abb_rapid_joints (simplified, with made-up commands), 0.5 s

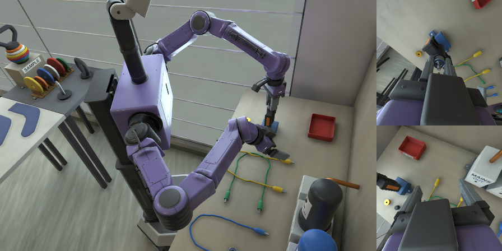R joints 106 71 75 129 -103 -67 74, 541 -213 1024, 68 16 -71, 23 -97 0, 94. L joints 128 -3 41 68 -7 -83 80, 564 9 1022, -1 0 -100, 26 -97 0, 28. Torso joints 747. Base. Camera 325 -840 1838, -10 69 -72, 99 0 -14
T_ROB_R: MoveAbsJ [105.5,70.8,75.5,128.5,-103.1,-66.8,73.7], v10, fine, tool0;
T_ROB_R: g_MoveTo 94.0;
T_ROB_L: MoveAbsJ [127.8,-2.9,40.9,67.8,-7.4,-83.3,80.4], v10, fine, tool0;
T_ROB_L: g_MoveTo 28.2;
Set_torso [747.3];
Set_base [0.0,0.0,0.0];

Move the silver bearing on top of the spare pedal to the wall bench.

T_ROB_R: MoveAbsJ [105.5,70.8,75.5,128.8,-103.3,-66.9,73.9], v10, fine, tool0;
T_ROB_L: MoveAbsJ [135.0,-11.9,26.7,67.6,11.2,-80.1,140.8], v150, fine, tool0;
T_ROB_L: g_MoveTo 10.2;
